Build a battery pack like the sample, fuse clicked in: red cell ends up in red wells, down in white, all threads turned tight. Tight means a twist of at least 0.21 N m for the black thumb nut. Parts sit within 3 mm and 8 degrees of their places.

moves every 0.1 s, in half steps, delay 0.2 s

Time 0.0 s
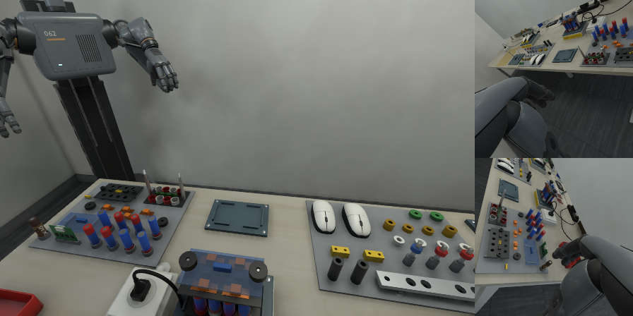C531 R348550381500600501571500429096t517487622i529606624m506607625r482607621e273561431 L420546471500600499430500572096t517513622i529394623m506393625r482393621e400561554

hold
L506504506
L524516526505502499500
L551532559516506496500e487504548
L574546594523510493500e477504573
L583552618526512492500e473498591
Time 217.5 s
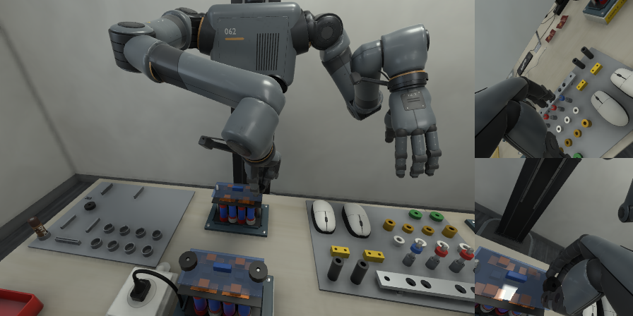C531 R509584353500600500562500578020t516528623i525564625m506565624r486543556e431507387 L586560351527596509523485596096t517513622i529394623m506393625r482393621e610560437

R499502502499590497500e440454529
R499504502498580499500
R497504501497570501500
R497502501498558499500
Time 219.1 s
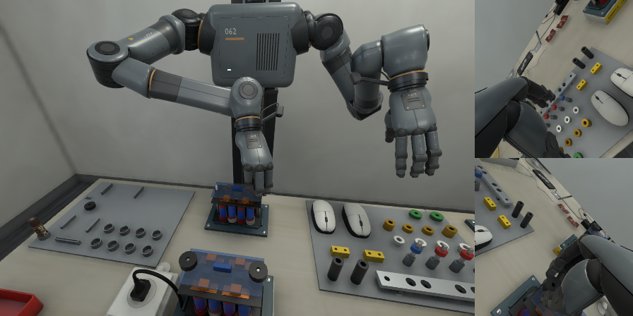C531 R510583353500600501493501400020t518529623i525565625m506565624r486543556e424522394 L586560351527596509523485596096t517513622i529394623m506393625r482393621e610560437

R496500500499546502500
hold
hold
hold
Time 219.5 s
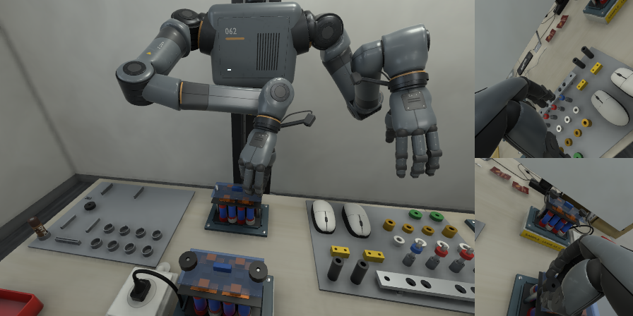C531 R510584352500600501447500415020t517528623i525564625m506564624r486543556e434529392 L586561351527596509523485596096t517513622i529394623m506393625r482393621e610560437

R498500499500500500500
hold
hold
hold
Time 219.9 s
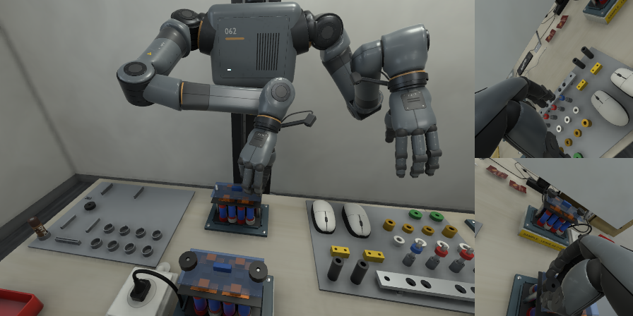C531 R510584353500600501446500416020t517528623i525564625m506564624r486543556e434529392 L586560351527596509523485596096t517513622i529394623m506393625r482393621e610560437

Rt501511497i500495498m500495498
Rt500504499i500498499m500498499
Rt500499500i500501500m500501500
Rt500499500i500502500m500502500
Rt500499500i500502500m500502500
Rt500499500i500503500m500503500
Rt500497500i500504500m500504500
hold
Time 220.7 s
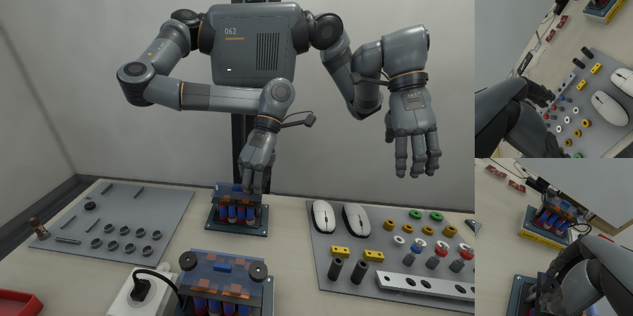C531 R510584352500600501447500415025t518524624i525565624m506566624r486543556e434529392 L586560351528596509523485596096t517513622i529394623m506393625r482393621e610560437

hold
Rt499500500i500502500r500499503
Rm500501500r500498506
Rr500497506
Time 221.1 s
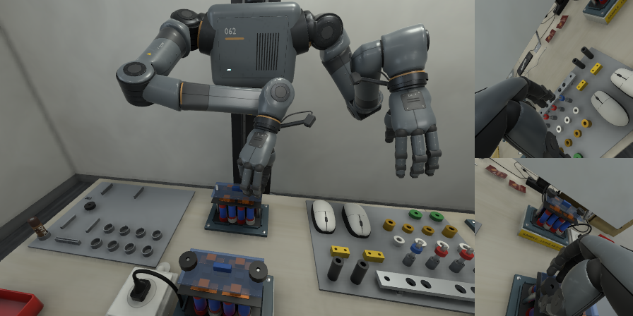C531 R510584352500600501447500415031t517522624i526569624m506569624r486543556e434529392 L586560351528596509523485596096t517513622i529394623m506393625r482393621e610560437

R502500501t500501500m500501501r500498507
R503500502
R505500503500496500500
R502500504500478500500r500500502
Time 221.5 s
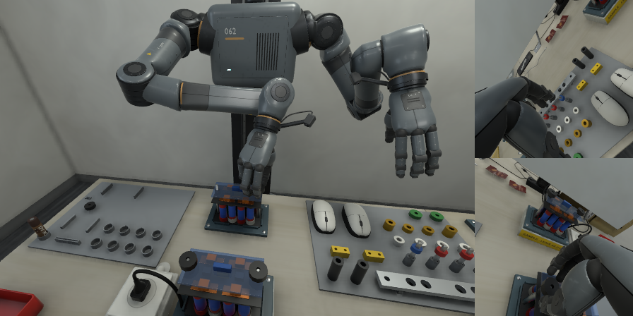C531 R510584352500600501447500415031t517523624i526570624m506570624r487540564e434529392 L586560351528596509523485596096t517513622i529394623m506393625r482393621e610560437

R501498503500454500500
R499500502502424501500e437458511
R500500500503400499500
R499500502501390498500e417442529
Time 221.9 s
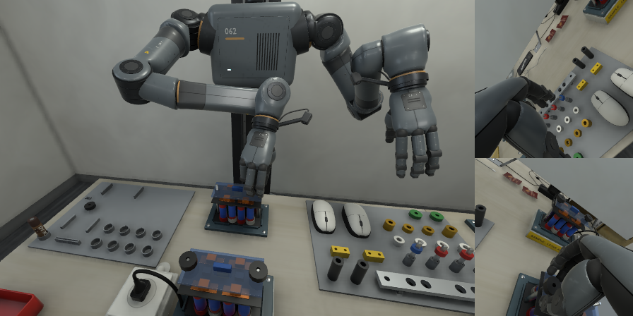C531 R511584353499600501470501405031t517523624i526570624m506570625r487540567e427524393 L586560351527596509523485596096t517513622i529394623m506393625r482393621e610560437

R498498503501386498500
R499498502503386499500
R499498502501390498500e477416503
R498498499501412498500
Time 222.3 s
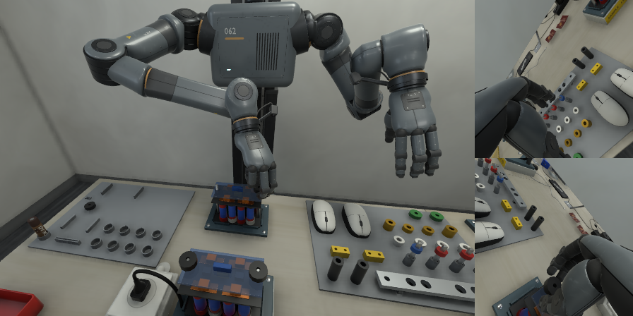C531 R510584354499600501550502414031t517523624i526570624m506570625r487540567e412511398 L586560351528596509523485596096t517513622i529394623m506393625r482393621e610560437

R499496497501436498500
R499498497501448498500
R497498498500450500500e529442483
R497498498500450500500e522476487
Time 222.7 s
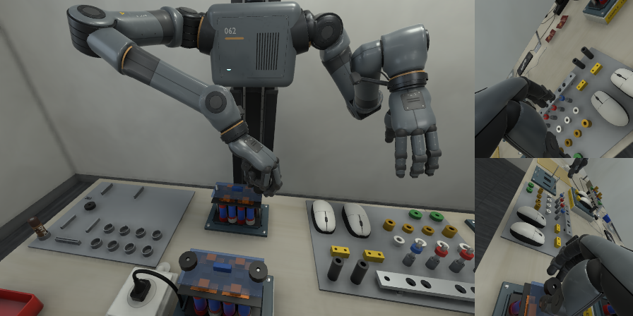C531 R510584354499600501591501458031t517523624i526570624m506570625r487540567e415494395 L586560351528596509523485596096t517513622i529394623m506393625r482393621e610560437

R502500501502448501500e510524492
R501500503502446501500e497564498
R500502504502444501500e500582500
R497500501502436501500e519574492
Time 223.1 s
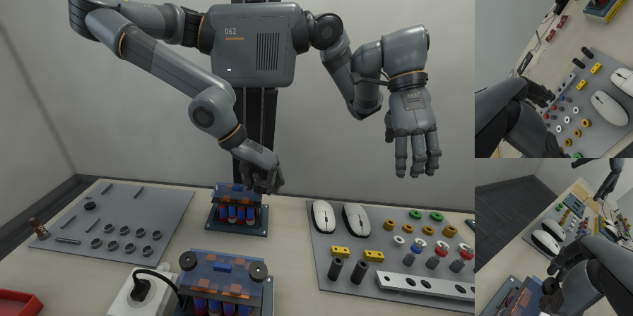C531 R510584353499600500600501495031t517523624i526570624m506570625r487540567e417498393 L586560351527596509523485596096t517513622i529394623m506393625r482393621e610560437

R498500499502414501500
R500500500500394500500
R503500499500386500500e598518458
R501500498502386501500
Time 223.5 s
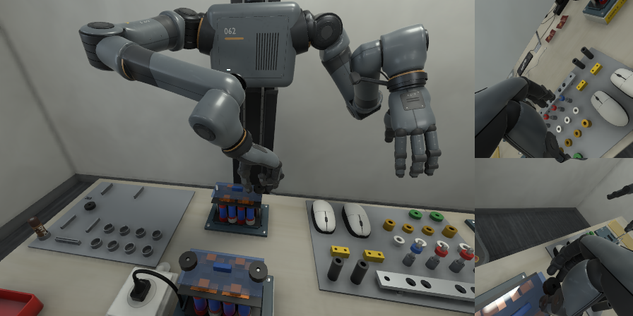C531 R509584353499600500587500550031t517523624i526570624m506570625r487540567e426511390 L585560351528596509523485596096t517513622i529394623m506393625r482393621e610560437

R499500497501386503500e609494470
R498500499499384502500e602484478
R498498499499384502500
R499500497498386503500e574488493
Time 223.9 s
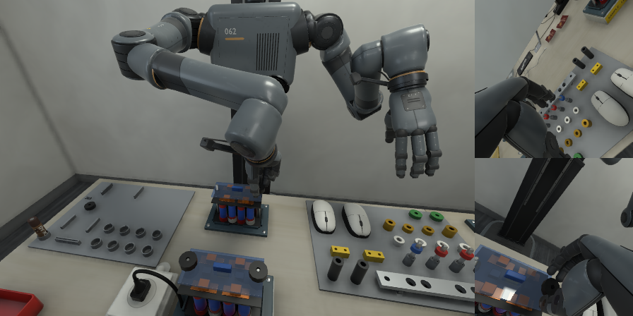C531 R509584353501600501519499598031t517523624i526570624m506570625r487540567e448510383 L586560351528596509523485596096t517513622i529394623m506393625r482393621e610560437

R502500497498386503500e563466496
R500498496498390503500e544460496
R499498497496398502500
R498500499497420501500
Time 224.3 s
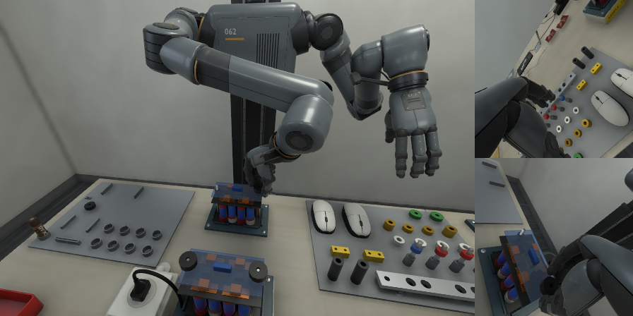C531 R510584353501600502438499578031t517523624i526570624m506570625r487540567e461505382 L586560351528596509523485596096t517513622i529394623m506393625r482393621e610560437

R498500499499458502500
hold
hold
R499500497t500502500i500499500m500498500
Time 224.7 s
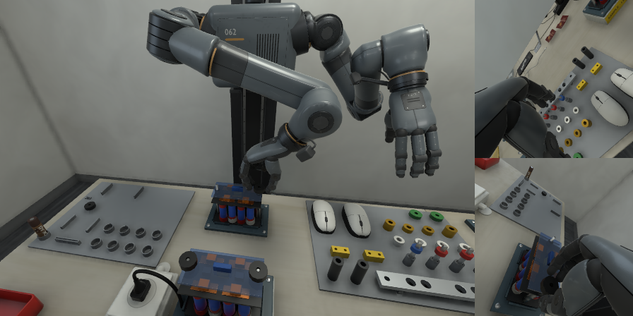C531 R509584353499600501409499541031t517523624i526570624m506570625r487540567e462503382 L586560351528596509523485596096t517513622i529394623m506393625r482393621e610560437

R498500496499500497500t500505500i500496500m500494500
Rt500505500
Rt500505500i500496500m500494500
Rt500499500i500496500m500499500
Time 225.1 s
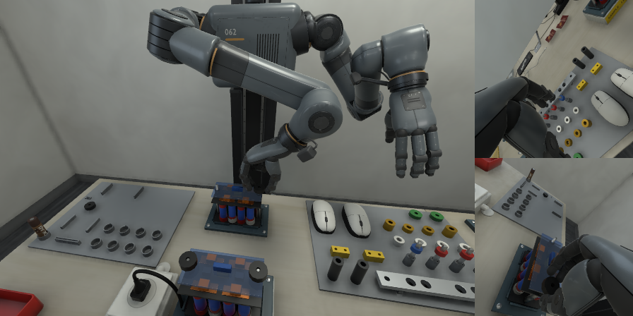C531 R509584352500600501409500541026t517526624i525568624m506567625r487540567e461503382 L586560351528596509523485596096t517513622i529394623m506393625r482393621e610560437

R499500502500504500500i500496500
R499500502500522500500i500495500e502500501
R500500500500546500500t500506499i500499500m500496499
R502502501500576500500t501512498i500497499m500494498r500500498
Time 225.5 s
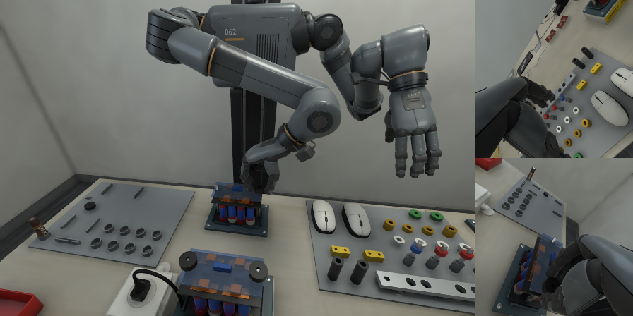C531 R509584352500600501410500544024t517525624i525564625m506565625r487540567e461503382 L586560351528596509523485596096t517513622i529394623m506393625r482393621e610560437

R501502503500600500500t501514497i500497498m500493497r500500497e488518500
R499502502501610498500i500495498m500493497
R499502502501612498500t501513496i500494498m500492497r500500497e448510501
R499500502501614498500t501514496r500500497
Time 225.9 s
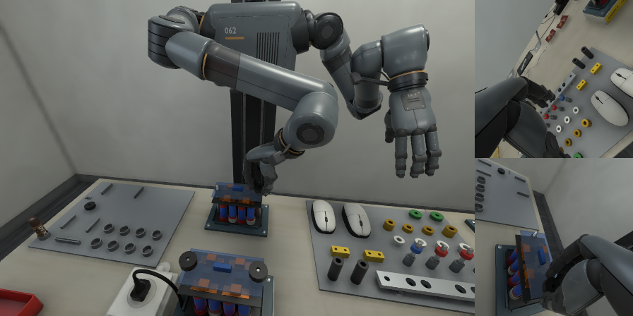C531 R509584352500600500453500588020t517528624i525564624m506565625r487540565e458507382 L586561351527596509523485596096t517513622i529394623m506393625r482393621e610560437

R499500502500614500500t501515496i499493498m500491497e412500510
R501500503500614500500r500500497e404490517
R502500501501612498500
R500500500501612498500e404476531
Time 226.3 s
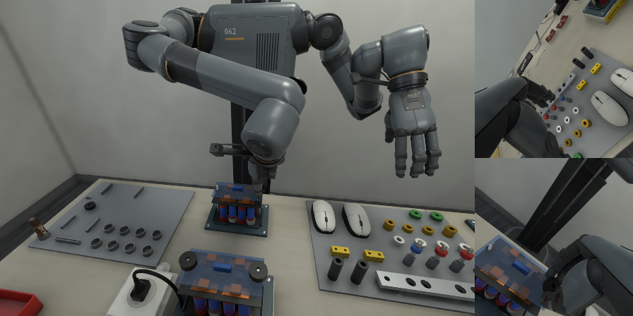C531 R509584353500600500537500593020t517528623i525564624m506564625r487540561e440506384 L586560351527596509523485596096t517513622i529394623m506393625r482393621e610560437

R500500500498610499500r500501498
R500500500498600499500e435450531
R501502498499586497500
R501502498500576500500r500501498e488428512
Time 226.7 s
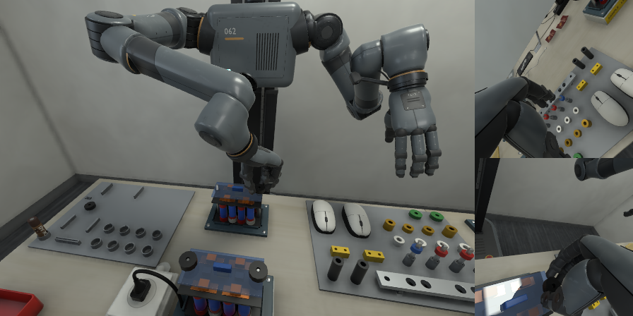C531 R509584353499600500594500535020t517528623i525564624m506564625r487541559e422499391 L586560351528596509523485596096t517513622i529394623m506393625r482393621e610560437

R501500498500558500500
R501500498498540499500
R499500497498534499500t502513497i500495499m500492497r500501499e517458499
R501500498501532498500t501510498i500496499m500494498
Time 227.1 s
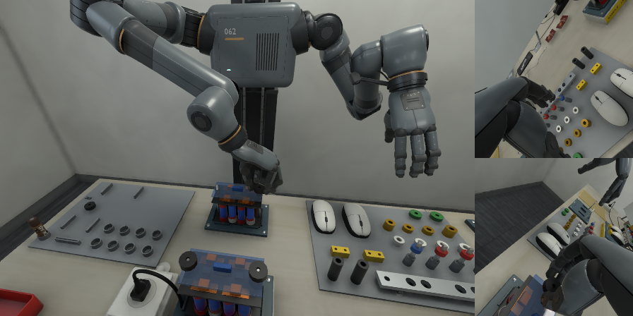C531 R510584353500600501599500485020t517528623i525564624m506564625r487542557e422484392 L586560351527596509523485596096t517513622i529394623m506393625r482393621e610560437

R502502501501532498500
R500502500500534500500t501511497
R500502500500546500500t502513497
R500502500500572500500t502514496i500495499m500492497
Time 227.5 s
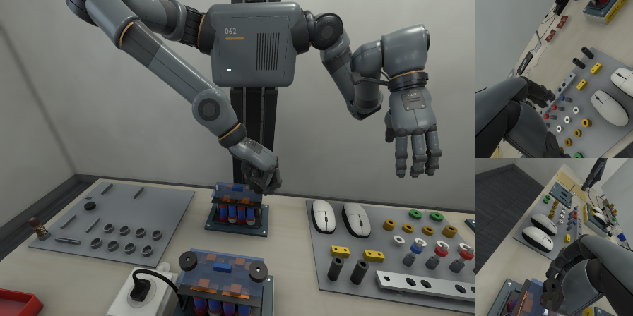C531 R510584354500600501593500462020t517527624i525563624m506564625r486543556e417489394 L586560351527596509523485596096t517513622i529394623m506393625r482393621e610560437

R500502500500596500500t502516495i500494498m500491496e483600516
R499502497500610500500t502515496
R500502496498614499500e541572483
R499500497497614501500
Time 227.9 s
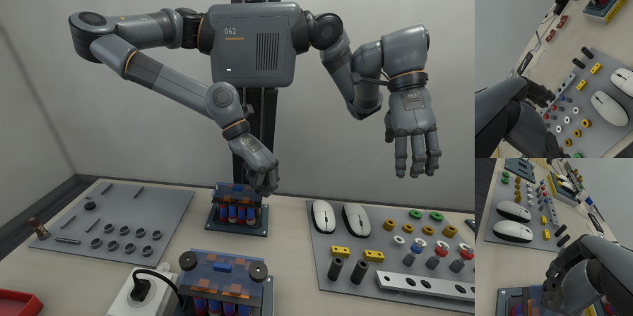C531 R510584354500600502557502418019t517529623i525564624m506565625r486543556e413509397 L586560351528596509523485596096t517513622i529394623m506393625r482393621e610560437

R499500497499614502500e581554467
R499502497502616501500
R498500499501614503500e597556479
R497500501501604503500e590528479
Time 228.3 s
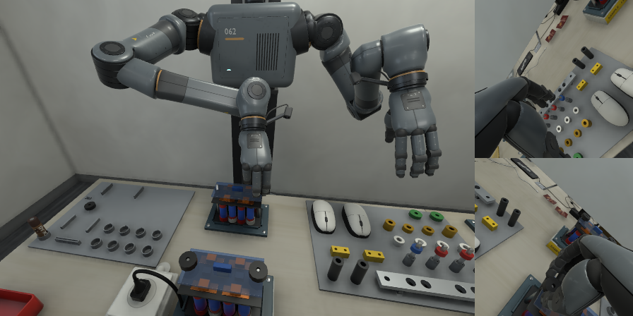C531 R510584353502600501475501403020t517528623i525564624m506564624r486543556e429522391 L586560351528596509523485596096t517513622i529394623m506393625r482393621e610560437

R497500501501588503500e573492476
R499500502501550503500
R499500502502516501500
Rt501513497i500495499m500493498
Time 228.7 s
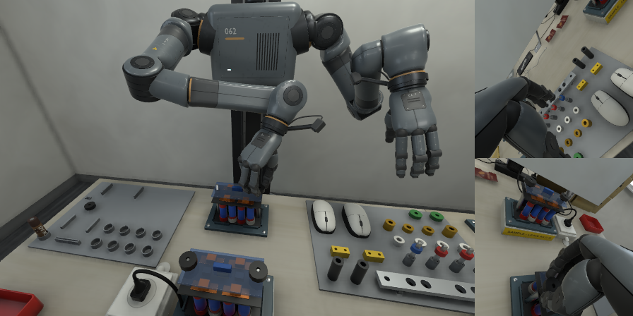C531 R510584352501600500418501443020t517528623i525564624m506564624r486543556e443524388 L586561351528596509523485596096t517513622i529394623m506393625r482393621e610560437

Rt501511497i500496499m500494498
hold
Rt500506499i500498500m500497499
Rt500500501i500499500m500499500
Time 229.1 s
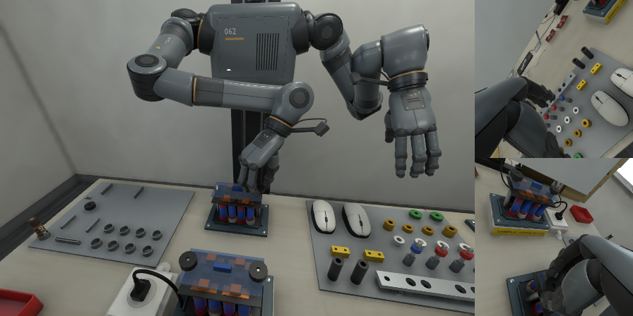C531 R510584352501600501417501445020t517528623i525564624m506564625r486543556e444525388 L586560351528596509523485596096t517513622i529394623m506393625r482393621e610560437

Rt500499500i500501500m500501500
Rt500499500i500501500m500501500
Rt500498499i500502499m500502499
Rt500497500i500503500m500503500
Rt500497500i500504500m500504500
Rt500498500m500504500r500500501
Rr500499505
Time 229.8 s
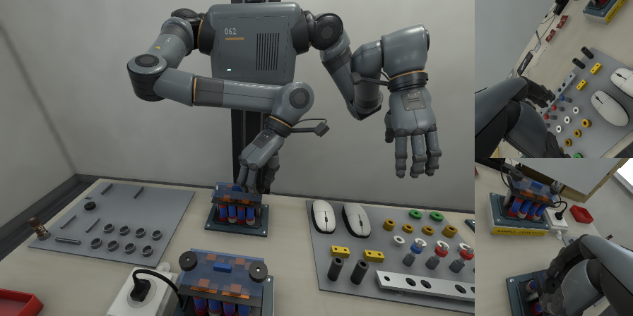C531 R510584353501600501417501445028t517524624i525568624m506568625r486543556e443525388 L586560351528596509523485596096t517513622i529394623m506393625r482393621e610560437

Rr500499506
Ri500501500r500499505
Rr500499505
Rr500499505e503488495
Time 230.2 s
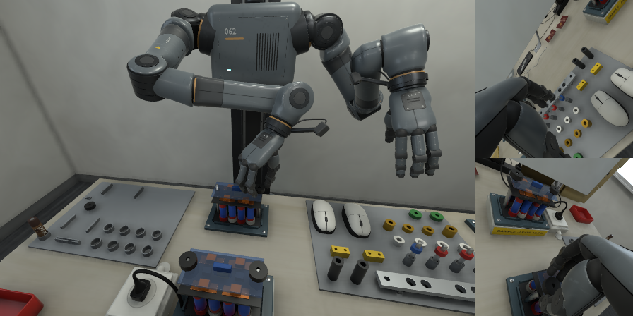C531 R510584353501600501417501445031t517523624i526570624m506571624r487542562e443525388 L586560351528596509523485596096t517513622i529394623m506393625r482393621e610560437

R500498500499500502500r500499504
R500496500499488502500e496470491
R502498501500468500500
R500500500502440501500e460454497
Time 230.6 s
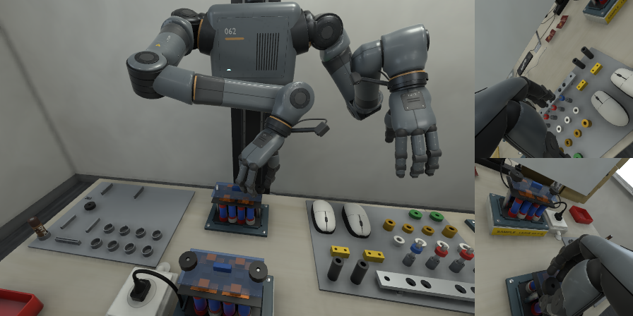C531 R510584353500600501419500442031t517523624i526570624m506571624r487540566e443521387 L586560351528596509523485596096t517513622i529394623m506393625r482393621e610560437

R498500499502410501500
R500498500501392498500
R501500503501388498500e415446526
R500500504501386498500
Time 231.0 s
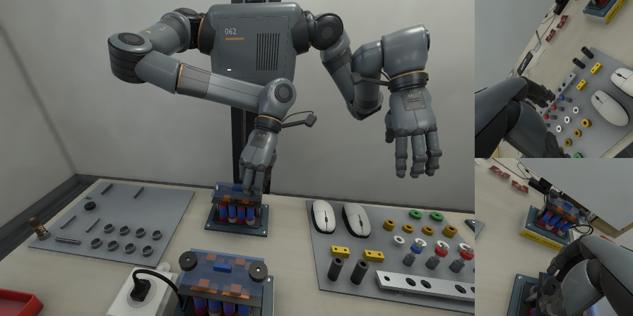C531 R510584353499600502467501405031t517523624i526570624m506571624r487540567e431511388 L586560351527596509523485596096t517513622i529394623m506393625r482393621e610560437

R501500503501386498500e426454537
R499500502501386498500
R499500502501386498500e474428517
R497500501501396498500
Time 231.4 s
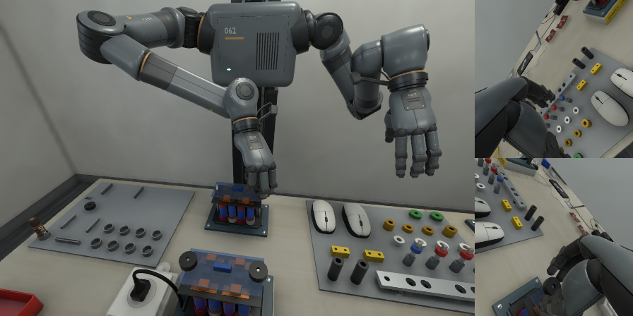C531 R510584354499600502550502414031t517523624i526570624m506571624r487540567e416500394 L586560351528596509523485596096t517513622i529394623m506393625r482393621e610559437

R499496497501414498500
R504498498501428498500
R504498498499432497500e653366475
R500494493498426499500e660402482
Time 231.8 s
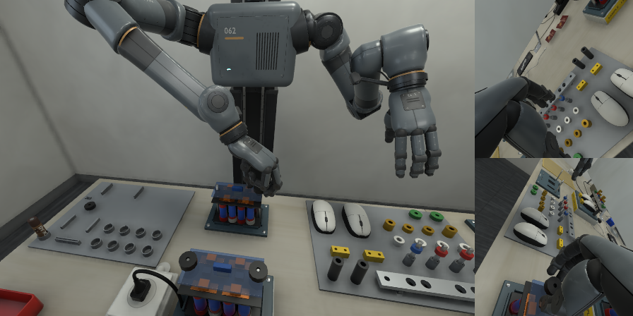C531 R510585354499600502594501465031t517523624i526570624m506571624r487540567e426478392 L585560351528596509523485596096t517513622i529394623m506393625r482393621e610560437

R495492492500420500500e618464487
R496498502503410502500e570516481
R496502502503398502500e542552474
R496504502503388502500e525576471
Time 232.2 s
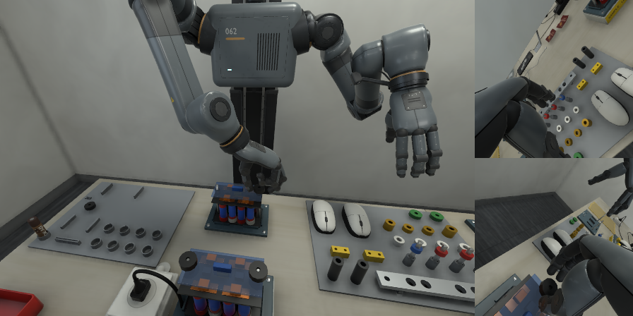C531 R509583353500600500597500525032t517522624i526570624m506571624r487540567e451467388 L586560351528596509523485596096t517513622i529394623m506393625r482393621e610560437

R499504502503386502500e518590474
R497504501501386503500e519600476
R498504499501388503500e533594485
R497504498502388501500e549578492
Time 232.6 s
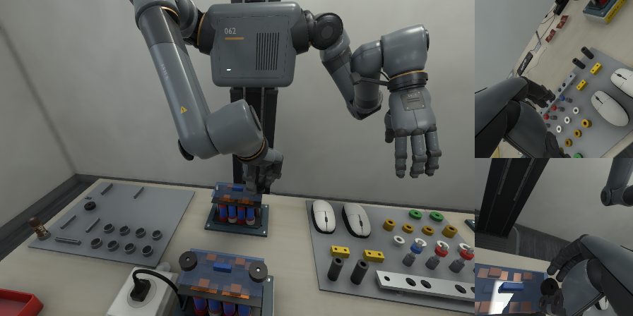C531 R509583353500600501544499590032t517522624i526570624m506571624r487540567e456485383 L586561351528596509523485596096t517513622i529394623m506393625r482393621e610560437

R498504499502388501500e557554499
R501502498499388502500
R504502498499388502500
R503500499502392501500
